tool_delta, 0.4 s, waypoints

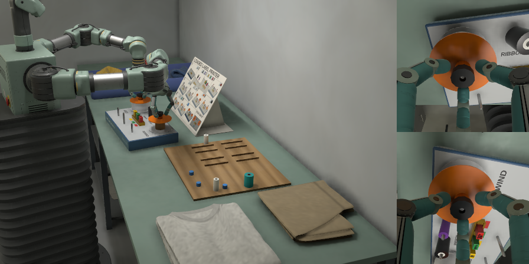R -169 732 1916, 0 100 0, -100 0 -8, 38, tips 0 -27 146, 24 14 147, -23 14 147. L -283 732 2168, 0 100 0, 74 0 -67, 39, tips 0 27 147, 24 -13 147, -24 -13 147. Base. Camera 866, 0 40 92, 100 0 0

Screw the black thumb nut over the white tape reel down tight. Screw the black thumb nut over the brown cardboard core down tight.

R500500500500500373500t500501500i500500500m500500500 L500500500500500372501t500500500i500500500m500500500 B500500500
